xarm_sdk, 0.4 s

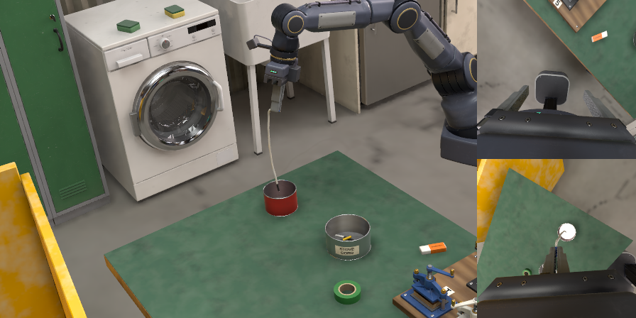R 486 -603 315, 18 -18 -97, -98 5 -19, 3. L 445 -29 252, 0 0 -100, 0 -100 0, 110. Camera 2040 -40 1177, -78 -35 -52, -33 94 -12
right.set_servo_cartesian([486.4, -602.7, 315.1, -168.6, -9.6, -94.9])
right.set_gripper_position(24)
left.set_servo_cartesian([444.9, -28.7, 252.1, -179.9, 0.1, 0.0])
left.set_gripper_position(850)

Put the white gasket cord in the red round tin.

right.set_servo_cartesian([487.5, -597.1, 222.1, -171.1, -7.4, -94.5])
right.set_gripper_position(0)
left.set_servo_cartesian([444.9, -28.6, 252.1, -179.9, 0.1, 0.0])
